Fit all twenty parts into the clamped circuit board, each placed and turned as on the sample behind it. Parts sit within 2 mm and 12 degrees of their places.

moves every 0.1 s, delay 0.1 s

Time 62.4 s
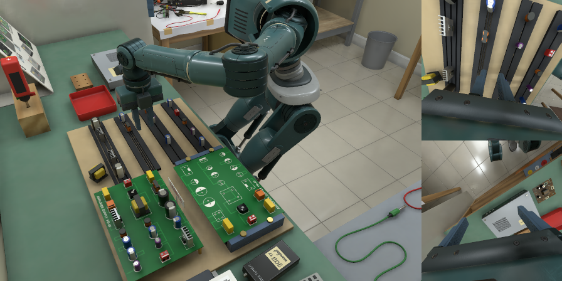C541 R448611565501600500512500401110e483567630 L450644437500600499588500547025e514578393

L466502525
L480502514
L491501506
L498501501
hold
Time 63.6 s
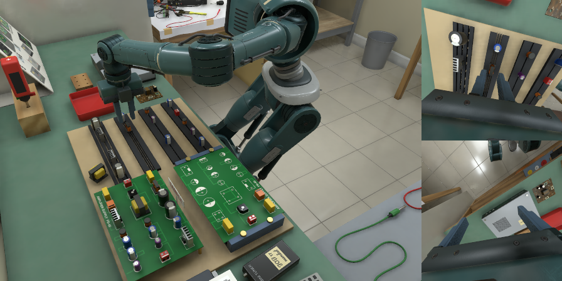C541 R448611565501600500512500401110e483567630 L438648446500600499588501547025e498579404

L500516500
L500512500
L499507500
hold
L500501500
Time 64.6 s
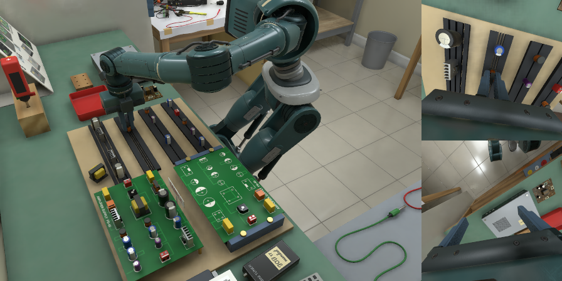C541 R448611565501600500512500401110e483567630 L438655446499600500588500547010e498582404

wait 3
L500494500
L501487499
L505480494
L511477486
L521481473
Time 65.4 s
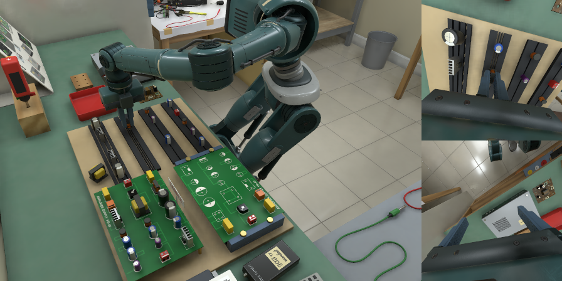C541 R448611565501600500512500401110e483567630 L439650445499600500588501547010e499580403

L530488461
L536494454
L539498451e552502476
L539500450
L539500450
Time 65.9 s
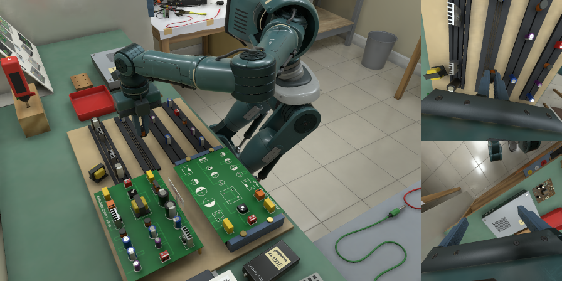C541 R448611565501600500512500401110e483567630 L455644425499600500588501547010e521580390

L539500450
L539500450
L539500450
L539500450
L539500449
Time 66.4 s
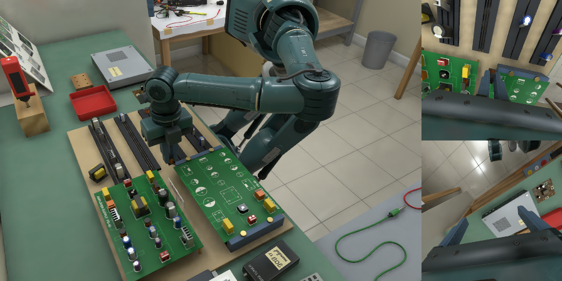C541 R448611565501600500512500401110e483567630 L476645398499600501588500547010e549587385

L539500450
L538500450
L537501452499500499500e526510507
L531504460e519509506
L523506470e514507505
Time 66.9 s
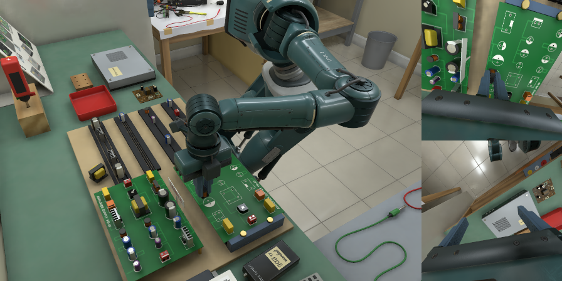C541 R448611565501600500512500401110e483567630 L496645372500600501588500547010e569593388

L513504483
L505502493
hold
hold
hold
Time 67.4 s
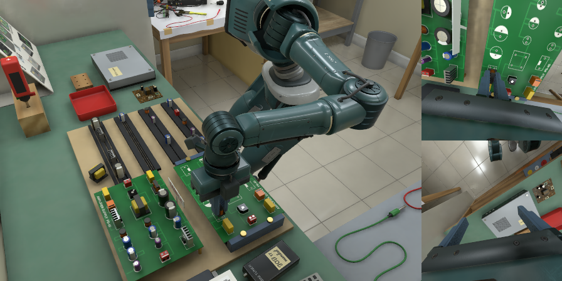C541 R448611565501600500512500401110e483567630 L503647363500600500588499547010e573594389

L500503500500499500500
L500506500
L500506500
L500504499
L500503499
L500503500
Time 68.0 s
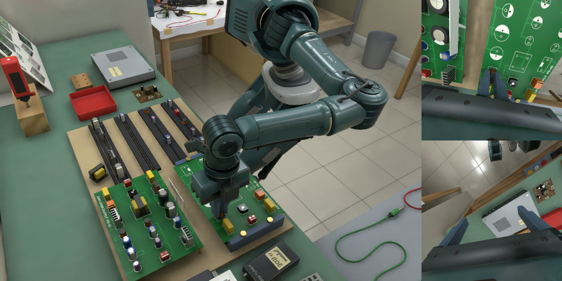C541 R448611565501600500512500401110e483567630 L503649363501600500588499548010e573594389

L500503500
hold
hold
hold
L500501500
L500502500500500500510
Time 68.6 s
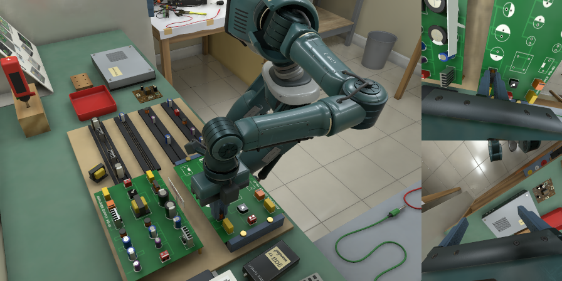C541 R448611565501600500512500401110e483567630 L503650363500600500588499547010e573594389

hold
hold
hold
L500498500
L500489500
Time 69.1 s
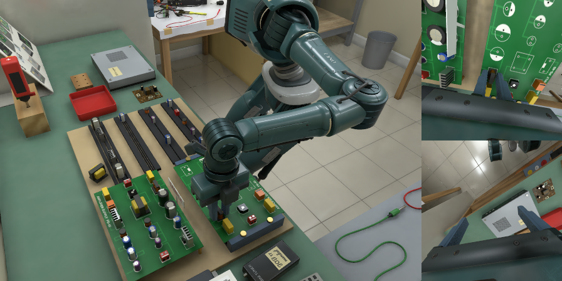C541 R448611565501600500512500401110e483567630 L503650363500600500588499547020e573594389

L498477501500501500524
L490467505500504500500
L479463510500509500500
L464471517500516500500
L451483523500522500500
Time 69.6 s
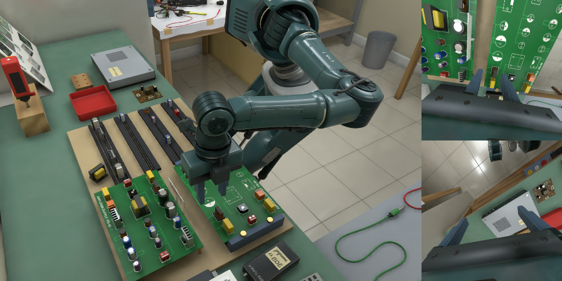C541 R448611565501600500512500401110e483567630 L497636366500600500592500539043e569592388

L443493527500525500500
L441498528500526500500
L440501529500526500500
L440501529500526501500e444484505
L440501529500526501500e444483510
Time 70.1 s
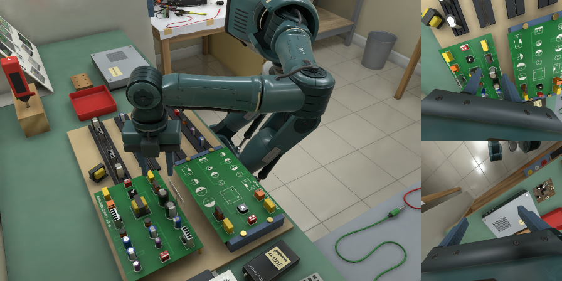C541 R448611565501600500512500401110e483567630 L469633379501600500600499498044e543584385

L440502528499526501500
L440511528499526501500
L442521528500525501500
L451527523500521501500
L463528518500516501500
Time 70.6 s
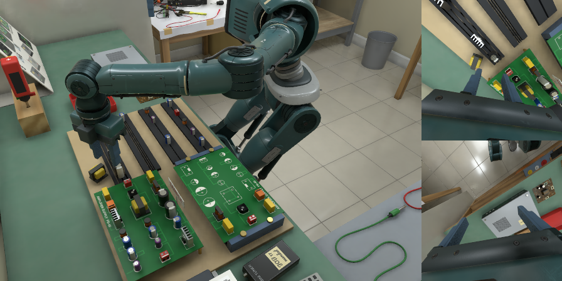C541 R448611565501600500512500401110e483567630 L435639396500600500586500449044e512580394

L478519510500510500500
L491508503500504500500
hold
L500501499
hold
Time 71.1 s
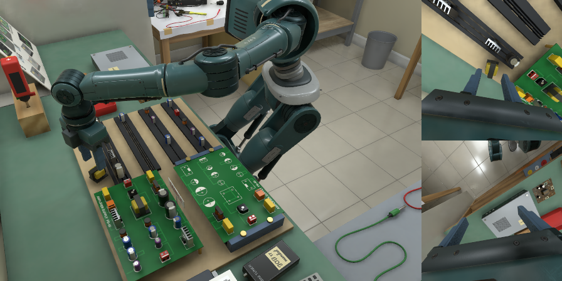C541 R448611565501600500512500401110e483567630 L427645399500600500579500438044e501583401

L500501500
hold
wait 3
L500505500500501500500
L499510500
L499515500500502500500
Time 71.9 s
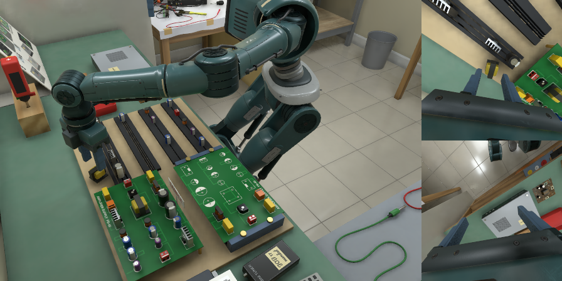C541 R448611565501600500512500401110e483567630 L427646399500600500579500438044e501583401

L499516500
L500514500
L500511500
L500507500
hold
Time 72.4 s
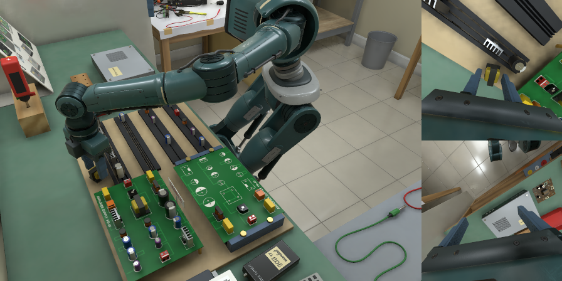C541 R448611565501600500512500401110e483567630 L427654399500600500577500437044e500587402

hold
L500500500500500500460
L500500500500500500460
L500500500500500500460
L500500500500500500467
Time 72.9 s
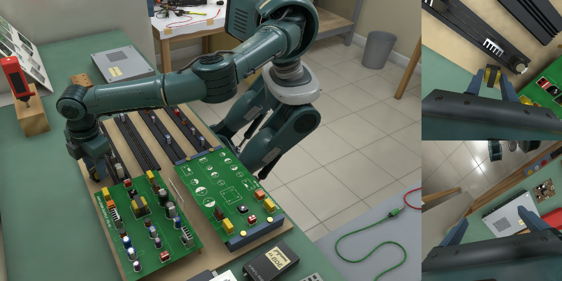C541 R448611565501600500512500401110e483567630 L426654399500600500577500437033e500587402

hold
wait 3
L500494500
L500487500
L500479500
L501474500
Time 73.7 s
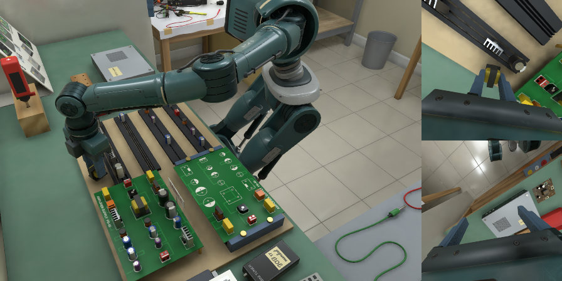C541 R448611565501600500512500401110e483567630 L426652399500600500577500437029e501586402

L504468499500498500500
L511463497500496500500
L525461493500490500500e525481485
L540463490500484499500
L552476487500480499500
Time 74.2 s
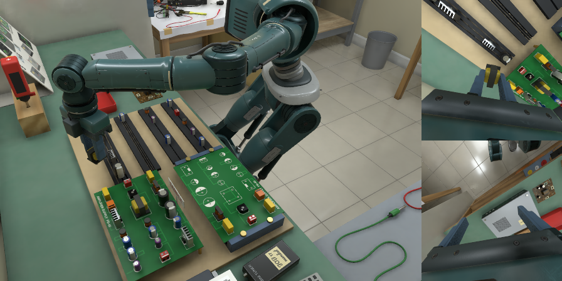C541 R448611565501600500512500401110e483567630 L432635398499600500582500443029e507579398

L559489485500477499500
L562498484501475499500
L562500484501475500500
L562500484501475500500
L562501484500475499500
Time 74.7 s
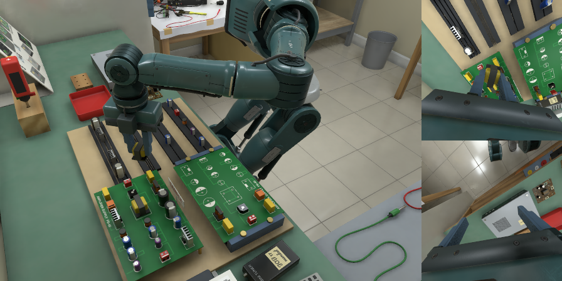C541 R448611565501600500512500401110e483567630 L462628390500600500598500481029e536581386

L561508484500475499500
L561516484500475499500
L561525484501475499500e558527512
L559531485500477500500e555526517
L548531488500481500500e545521518
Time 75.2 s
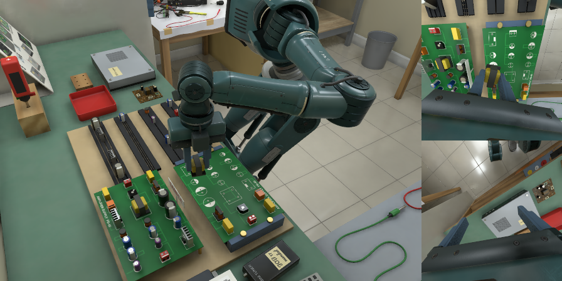C541 R448611565501600500512500401110e483567630 L494634382500600500596500526029e568592387

L536525491500486499500e532512515
L520515495500492499500e517507509
L508506498500496500500
L501501499
hold
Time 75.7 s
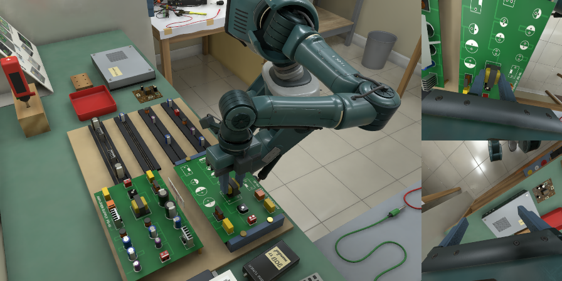C541 R448611565501600500512500401110e483567630 L511645378500600500588500547029e583599394

hold
hold
L500503500
L500506500
L501505499
L501503499
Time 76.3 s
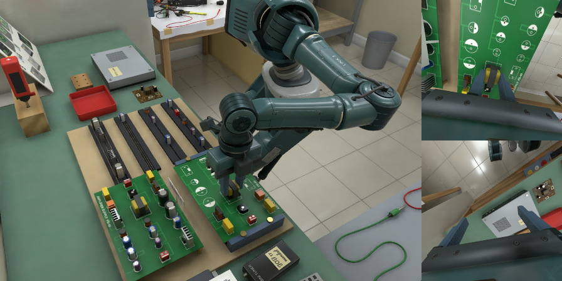C541 R448611565501600500512500401110e483567630 L511647378500600500588500547029e583599394

L501503500
L500504500
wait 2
L500503500
L500501501500501500500
hold
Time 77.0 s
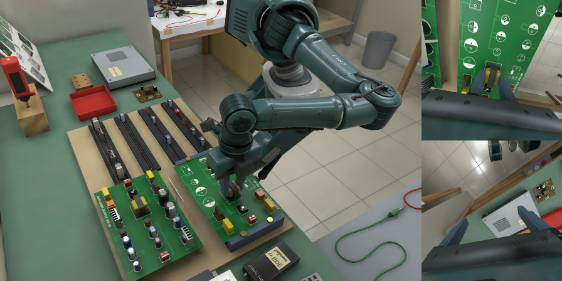C541 R448611565501600500512500401110e483567630 L511647377500600500588500547029e583599394

hold
L500500501
L499500501
L499500500
hold
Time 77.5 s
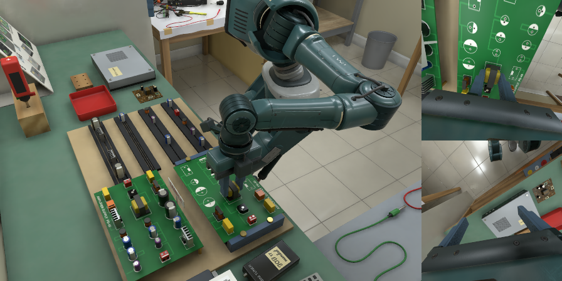C541 R448611565501600500512500401110e483567630 L511648378500600500588500547029e583599394

L500500500
L501500500
L501501500
L500502500
hold
hold
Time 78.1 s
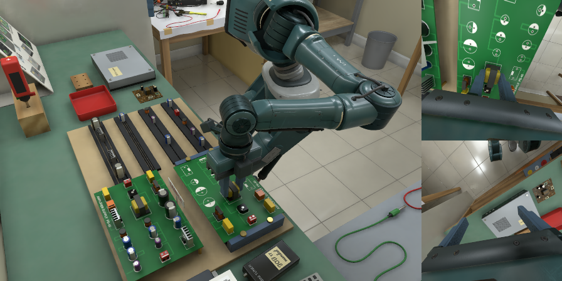C541 R448611565501600500512500401110e483567630 L511648378500600500588500547029e584599394

hold
L500501500
L500502500500500500510
hold
hold
hold
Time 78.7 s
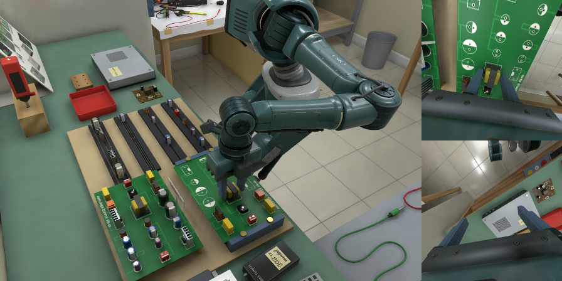C541 R448611565501600500512500401110e483567630 L511649378500600500588500547039e583599394

L500498500
L500489500
L499478500500500500485
L496468503
L490464507
L475473517
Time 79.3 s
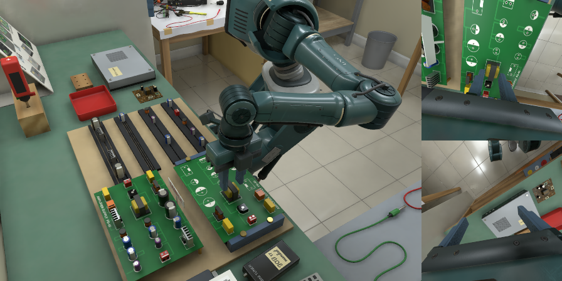C541 R448611565501600500512500401110e483567630 L510640378500600500588500547027e582598393

L461487526
L451497531
L447500534
L445500536
L444500537
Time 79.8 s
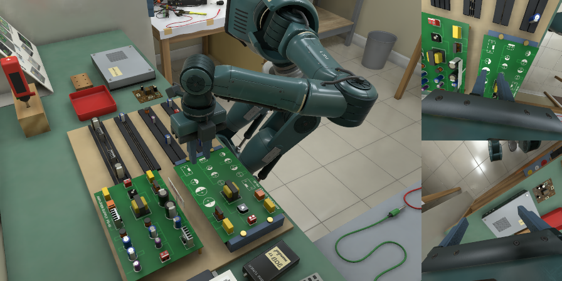C541 R448611565501600500512500401110e483567630 L489633391500600499588500547024e563590386

L444500537
L445500536
L444500536e439485511
L445500535e442484516
L445500535
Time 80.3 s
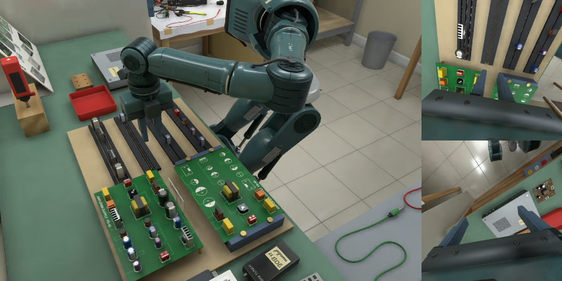C541 R448611565501600500512500401110e483567630 L460633411501600499588500547024e530581387

L445502535
L444512535
L446521534
L454527529
L464527522
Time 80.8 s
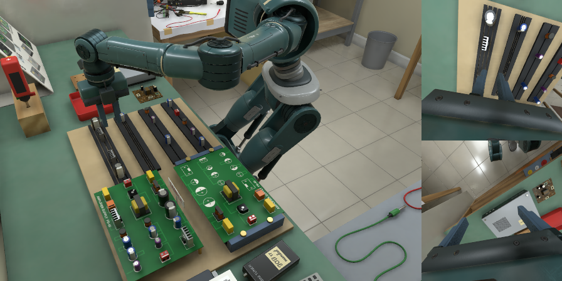C541 R448611565501600500512500401110e483567630 L431638430501600499588500547024e500579403

L479518511
L491507503500500502500
L498502499
L500501499
L500501499500500500500
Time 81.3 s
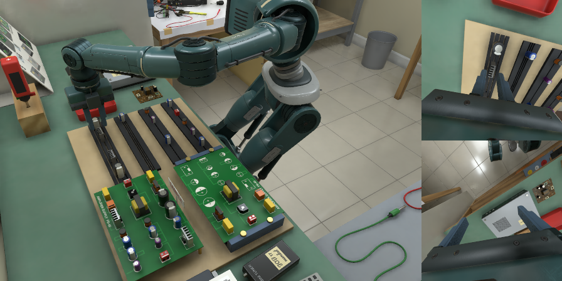C541 R448611565501600500512500401110e483567630 L420645436499600499588501547024e491583411

L500500500
hold
hold
L500504500
L500508500
L501512499
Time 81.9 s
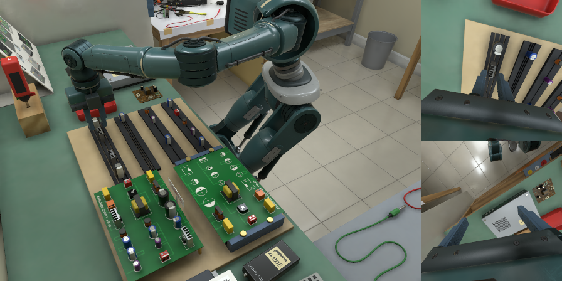C541 R448611565501600500512500401110e483567630 L420646436499600499588501547024e491583411

L501513499501500499500
L501512500
L500509501
L500505500
L500502500
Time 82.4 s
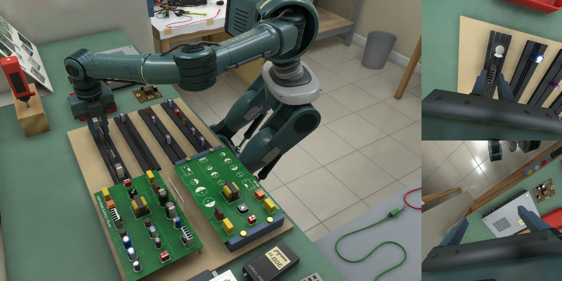C541 R448611565501600500512500401110e483567630 L421652436500600500588500547024e490586411

hold
L500500500500500500476
hold
hold
hold
hold
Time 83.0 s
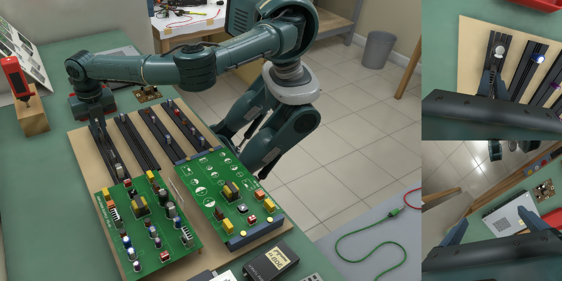C541 R448611565501600500512500401110e483567630 L421653436500600500588500547011e490586411

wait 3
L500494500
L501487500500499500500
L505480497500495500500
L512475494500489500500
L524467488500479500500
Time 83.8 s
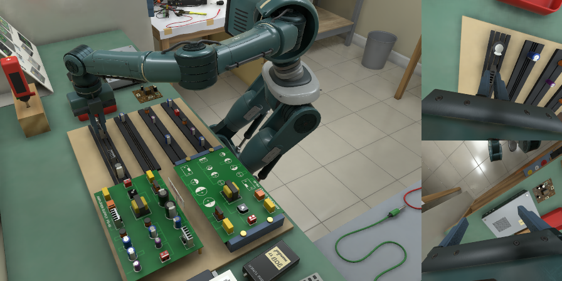C541 R448611565501600500512500401110e483567630 L421648436500600500587500549010e491584410

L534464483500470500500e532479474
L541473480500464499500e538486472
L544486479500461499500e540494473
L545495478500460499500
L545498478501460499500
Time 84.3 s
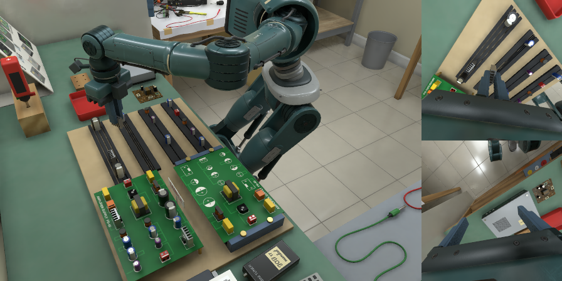C541 R448611565501600500512500401110e483567630 L439634427499600500549501587011e508577397

L545500478501460499500
L544501478500461499500
L544501478500460499500
L544500478500460500500
L544500478500461500500
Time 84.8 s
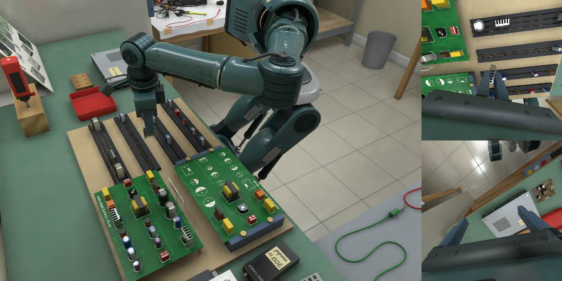C541 R448611565501600500512500401110e483566630 L460633416500600500485500599010e532581387

L544500478500461499500
L544499479500461499500
L544500479500460499500
L544500478500460499500e546519508
L544500478500461499500
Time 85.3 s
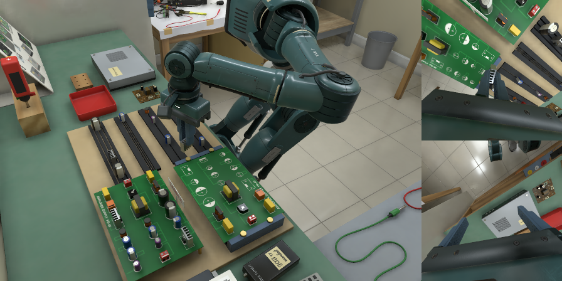C541 R448611565501600500512500401110e483566630 L486633404500600500418500558010e558588385

L543500479500461500500
L544501479500461499500
L544505479500461499500e543500519
L542510479500462499500e543489521
L535518482500468500500e538488521
